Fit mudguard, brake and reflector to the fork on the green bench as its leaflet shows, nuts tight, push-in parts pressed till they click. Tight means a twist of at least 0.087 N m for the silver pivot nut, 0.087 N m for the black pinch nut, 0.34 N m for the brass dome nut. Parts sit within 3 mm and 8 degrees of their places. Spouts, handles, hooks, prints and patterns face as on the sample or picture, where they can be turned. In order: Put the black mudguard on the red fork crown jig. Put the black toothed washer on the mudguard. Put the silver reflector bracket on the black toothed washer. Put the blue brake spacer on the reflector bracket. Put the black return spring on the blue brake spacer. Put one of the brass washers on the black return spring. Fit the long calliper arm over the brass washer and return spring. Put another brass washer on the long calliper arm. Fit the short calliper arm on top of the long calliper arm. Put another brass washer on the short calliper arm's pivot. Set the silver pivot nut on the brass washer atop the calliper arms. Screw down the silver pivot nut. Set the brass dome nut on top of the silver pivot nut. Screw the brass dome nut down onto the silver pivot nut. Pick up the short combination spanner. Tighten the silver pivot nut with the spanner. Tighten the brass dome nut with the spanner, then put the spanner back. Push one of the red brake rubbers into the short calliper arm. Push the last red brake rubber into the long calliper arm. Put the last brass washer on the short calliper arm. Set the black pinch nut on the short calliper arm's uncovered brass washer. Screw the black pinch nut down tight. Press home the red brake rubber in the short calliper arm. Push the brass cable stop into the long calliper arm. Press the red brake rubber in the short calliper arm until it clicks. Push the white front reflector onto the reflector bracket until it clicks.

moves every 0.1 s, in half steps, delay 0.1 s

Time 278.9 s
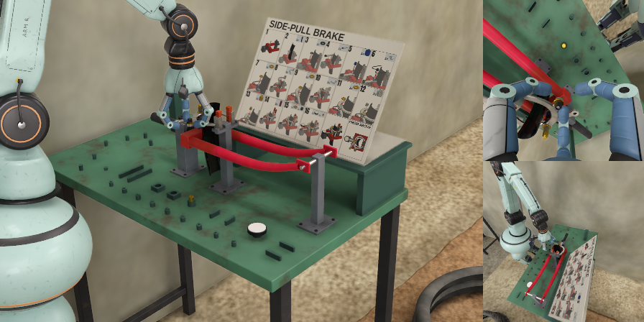C525 R462658634500600501410500543040t500472633i524514633m475516633e397543611

R526500486
R516500478m501492499
R509502482m505492498
R505502517m507493497
R497502548m505496498
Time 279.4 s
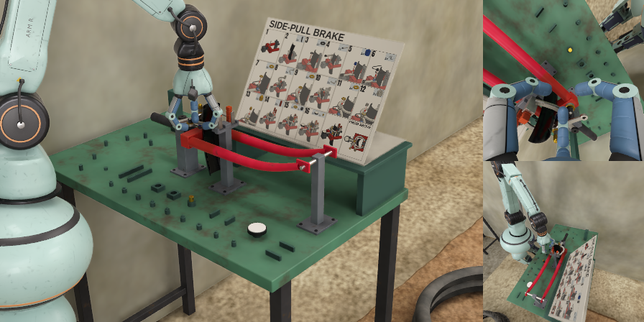C525 R466658632500600501410500543040t500472633i524514633m475514633e400544611

R473500528m501499499
R455500488m499502501
R481498476
R521500489
R534502493
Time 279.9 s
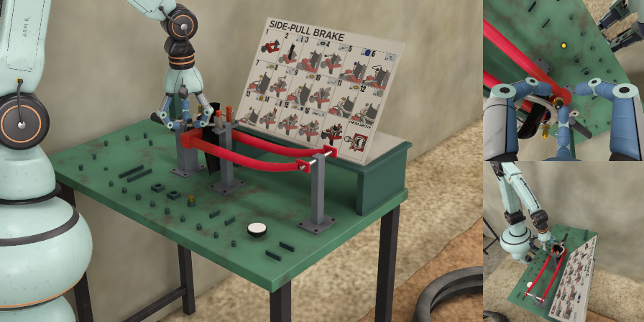C525 R462658634500600501410500543040t500472633i524514633m476516633e397543611

R526500486m500496499
R515500478m501492499
R509502482m505492498
R505502517m507492497
R497502548m505495498
